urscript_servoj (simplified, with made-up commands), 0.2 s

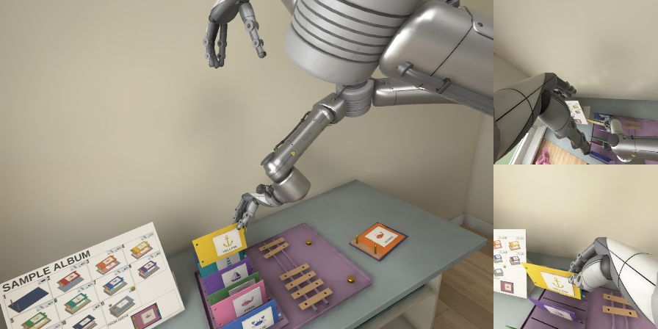R joints 97 17 -102 67 -135 55 -31, 784 106 225, 43 48 -76, 79 -61 6, 0, tips 18 45 134, 26 58 135, 6 58 135, -11 57 131. L joints 113 43 -58 79 80 -101 59, 691 77 706, 0 0 -100, -100 0 0, 104, tips 9 10 133, 25 -112 135, 6 -113 135, -11 -113 131. Torso joints 810. Base. Camera 379 609 690, 51 -77 -38, -86 -48 -18
right: servoj([1.6859, 0.2932, -1.7825, 1.1738, -2.3585, 0.9592, -0.5462])
right: rq_move(255)
right: set_thumb([0.018, 0.045, 0.134])
right: set_index([0.026, 0.058, 0.135])
right: set_middle([0.006, 0.058, 0.135])
right: set_ring([-0.011, 0.057, 0.131])
left: servoj([1.9730, 0.7518, -1.0148, 1.3871, 1.3993, -1.7641, 1.0345])
left: rq_move(0)
left: set_thumb([0.009, 0.010, 0.133])
left: set_index([0.025, -0.112, 0.135])
left: set_middle([0.006, -0.113, 0.135])
left: set_ring([-0.011, -0.113, 0.131])
set_torso([0.810])
set_base([0.000, 0.000, 0.0000])

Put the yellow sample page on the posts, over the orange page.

right: servoj([1.7479, 0.4437, -1.7535, 1.3356, -2.1988, 0.9516, -0.5967])
right: set_thumb([0.019, 0.064, 0.127])
right: set_index([0.023, 0.047, 0.130])
right: set_middle([0.006, 0.051, 0.132])
right: set_ring([-0.011, 0.055, 0.130])
left: servoj([1.9746, 0.7502, -1.0153, 1.3853, 1.3993, -1.7649, 1.0344])
set_base([0.000, 0.000, 0.0005])
